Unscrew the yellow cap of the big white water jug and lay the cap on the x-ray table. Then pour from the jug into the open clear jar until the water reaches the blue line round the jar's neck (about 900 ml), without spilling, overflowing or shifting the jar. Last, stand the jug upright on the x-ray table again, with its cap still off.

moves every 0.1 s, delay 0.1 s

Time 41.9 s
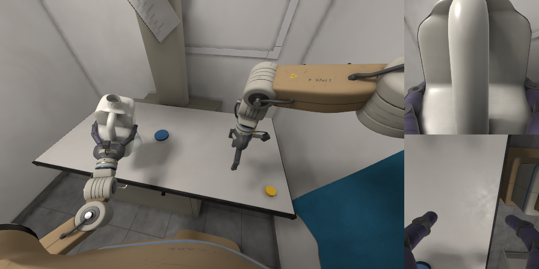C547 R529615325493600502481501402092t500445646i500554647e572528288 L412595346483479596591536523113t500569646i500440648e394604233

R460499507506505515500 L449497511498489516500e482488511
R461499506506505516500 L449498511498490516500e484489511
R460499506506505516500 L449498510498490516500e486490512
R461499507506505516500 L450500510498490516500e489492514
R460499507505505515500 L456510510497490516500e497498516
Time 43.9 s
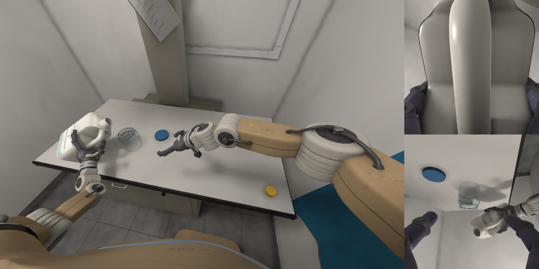C547 R464615339431562538452500412092t500445646i500554647e562558287 L359629362463476590537585538113t500572645i500443649e401607259

R503498497
hold
hold
hold
L500494499498499506500
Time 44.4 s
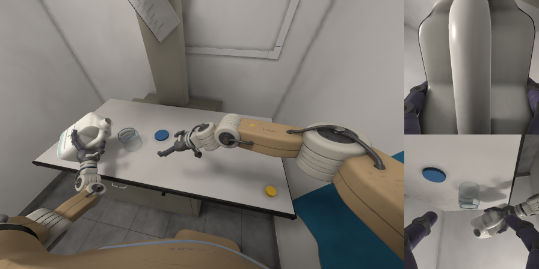C547 R465615339431562538452500412092t500445646i500554647e562558287 L359629362463476590537585538113t500572645i500443649e401607259

L500495500497498510500
L500496500496497512500
L502496500496498512500
L501493500496498512500
L501490501496498512500
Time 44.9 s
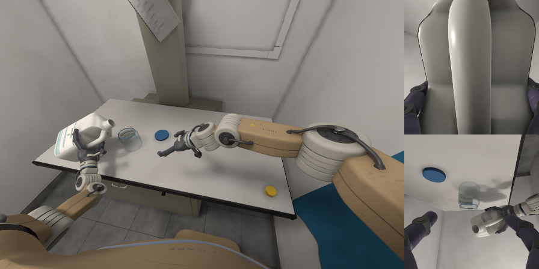C547 R465615339431562538452500412092t500445646i500554647e562558287 L359629362463477590526590534113t500572645i500443649e401606261

L502491502496497512500
L503493501496497512500
L504493501496497512500
L503491501497498511500
L502492501498499508500
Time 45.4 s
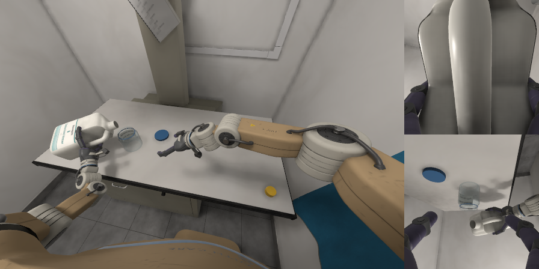C547 R465615339431562538452500412092t500445646i500554647e562558287 L359628363463477590508596528113t500573644i500443649e400606261

Lt500454504i500558487
hold
L501494498500500503500
hold
Lt500456502
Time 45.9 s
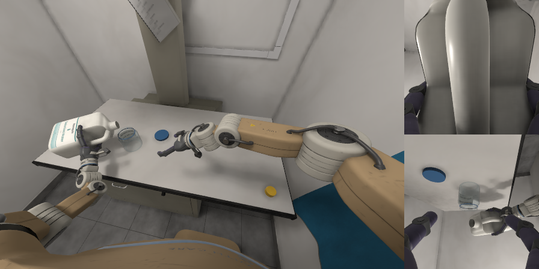C547 R465615339431562538452500412092t500445646i500554647e562558287 L360627364464476590502597526112t500569645i500442649e400605262

hold
hold
L502493498
L503492497
hold
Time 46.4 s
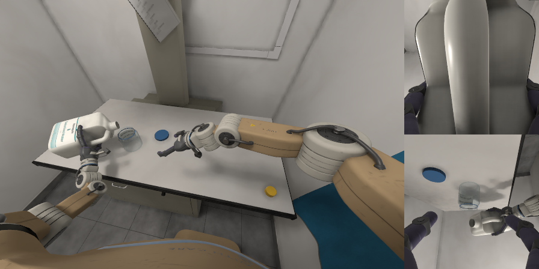C547 R465615339431562538452500412092t500445646i500554647e562558287 L360627364464476590501597526112t500569644i500442648e399605262

L502493498
hold
hold
hold
hold
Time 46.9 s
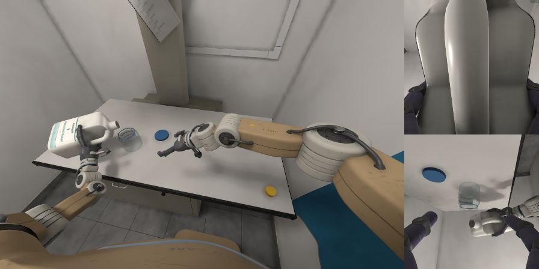C547 R465615339431562538452500412092t500445646i500554647e562558287 L360626364464476590501597526112t500569644i500442648e399605261

hold
hold
hold
L501495499500499503500
L501495498499499504500
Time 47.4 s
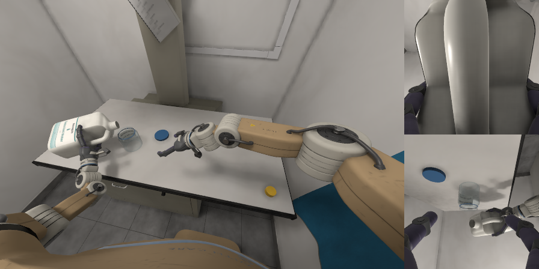C547 R465615339431562538452500412092t500445646i500554647e562558287 L360626364464476590501597526112t500569644i500441648e399605261

L502494498499499505500
L502494498499500505500
L502494498499500504500
L502494498499500504500
hold
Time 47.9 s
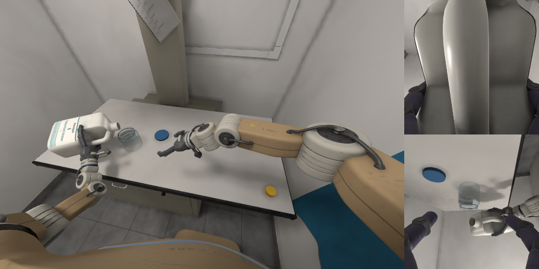C547 R465615339431562538452500412092t500445646i500554647e562558287 L361627363464476590496597524112t500569644i500441648e399605261

L501494498
hold
hold
hold
hold
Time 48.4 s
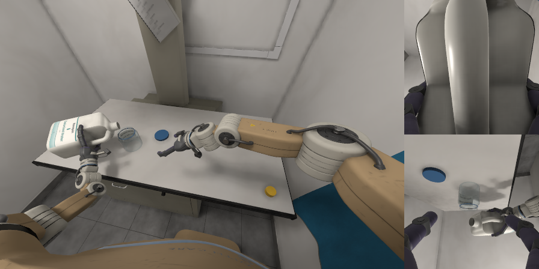C547 R465615339431562538452500412092t500445646i500554647e562558287 L361626363464476590495597524112t500569644i500442648e398605260

hold
hold
L502494499500499502500
L502493499500499503500
L503492498499499504500
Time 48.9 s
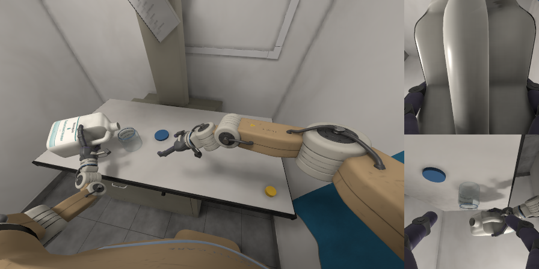C547 R465615339431562538452500412092t500445646i500554647e562558287 L361626363464476590495597524112t500569644i500441648e398605260

L502492498499499505500
L502493498499500505500
L502492498499500504500
L501493498
hold
